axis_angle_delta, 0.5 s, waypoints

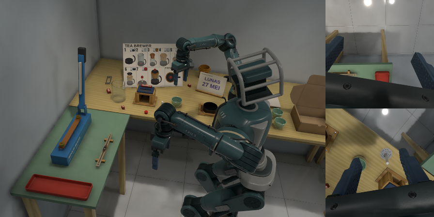R 398 -119 1069, -4 3 -100, 45 89 1, 61. L 284 435 1075, 0 0 -100, 0 100 0, 110. Base. Camera 46 1158 1897, 26 -75 -61, -92 -37 7

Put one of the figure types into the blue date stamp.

right position: 1.3 -13.8 -2.8; rotation: 0.06 0.09 -0.99 28.6; gripper: 4.1
left position: 0.0 0.0 0.0
base: 0.0 0.0 0.0
